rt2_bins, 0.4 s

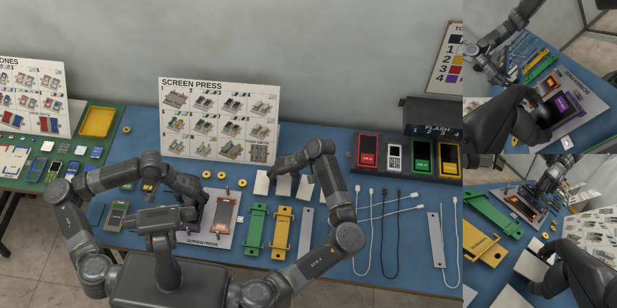R 549 -234 41, 0 3 -100, -6 100 3, 47, tips 16 15 125, 24 77 125, 6 77 125, -10 41 63, -21 39 57. L 407 55 69, 5 -1 -100, 0 100 -1, 52, tips 15 -12 125, 23 -79 125, 6 -79 126, -10 -41 63, -22 -39 57. Base. Camera -438 -334 1635, 55 15 -82, 19 -98 -6

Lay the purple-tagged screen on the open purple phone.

0 128 128 128 128 128 128 168 128 128 128 128 128 128 128 128 128 128 128 128 128 128 128 127 125 114 128 128 128 156 128 128 128 128 128 128 128 128 128 128 128 128 128 128 128 128 128 128
